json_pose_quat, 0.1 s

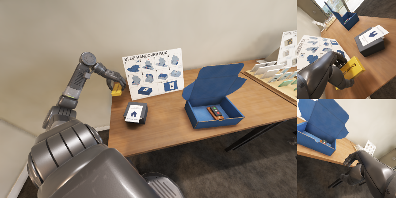R 496 -241 941, 30 15 -94, 83 44 33, 30, tips 15 24 124, 24 69 125, 7 69 125, -10 40 66, -21 39 60. L 329 546 925, 2 3 -100, -69 72 1, 50, tips 16 -11 124, 21 -76 125, 4 -76 125, -12 -76 122, -27 -71 109. Base. Head 41 42. Camera 98 56 1329, 50 49 -71, 65 -76 -6
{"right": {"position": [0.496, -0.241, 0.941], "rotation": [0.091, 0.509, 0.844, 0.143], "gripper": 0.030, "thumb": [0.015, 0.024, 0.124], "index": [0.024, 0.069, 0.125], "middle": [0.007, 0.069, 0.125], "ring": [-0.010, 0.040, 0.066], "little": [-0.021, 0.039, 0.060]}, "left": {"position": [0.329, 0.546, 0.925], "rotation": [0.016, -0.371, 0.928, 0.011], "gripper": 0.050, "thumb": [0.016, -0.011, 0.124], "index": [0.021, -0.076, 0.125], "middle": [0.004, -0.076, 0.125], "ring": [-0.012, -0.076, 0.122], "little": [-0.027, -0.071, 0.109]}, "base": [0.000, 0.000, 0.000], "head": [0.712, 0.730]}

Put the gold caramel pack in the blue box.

{"right": {"position": [0.497, -0.241, 0.940], "thumb": [0.016, 0.023, 0.124], "ring": [-0.010, 0.040, 0.067]}, "left": {"position": [0.331, 0.476, 0.925], "rotation": [0.003, -0.363, 0.932, 0.006], "gripper": 0.035, "thumb": [0.016, -0.034, 0.121], "index": [0.020, -0.062, 0.123], "middle": [0.005, -0.067, 0.123], "ring": [-0.012, -0.075, 0.121]}}
